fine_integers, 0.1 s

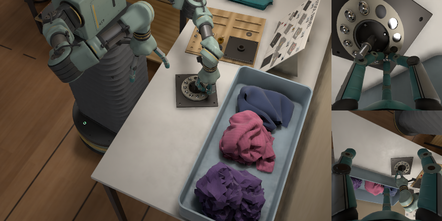R 444 -183 1116, 0 0 -100, 0 100 0, 142, tips 0 -82 147, 71 41 147, -71 41 147. L 605 43 824, 0 0 -100, 3 100 0, 13, tips 0 14 146, 13 -8 146, -12 -7 146. Base. Camera 1000 -848 2110, -32 45 -83, 83 55 -2
44355,-18280,111636,-3,-31390,-23,14210,0,-8182,14668,7068,4080,14675,-7070,4079,14674,60473,4331,82428,438,31389,-17,1290,0,1395,14617,1347,-758,14621,-1199,-714,14612,0,0,0

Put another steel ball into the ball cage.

44355,-18288,111636,-1,-31401,-11,14210,0,-8180,14669,7067,4080,14675,-7068,4078,14675,60516,4343,82632,439,31388,-17,0,0,1295,14567,1148,-606,14521,-948,-614,14512,-1,-5,-5
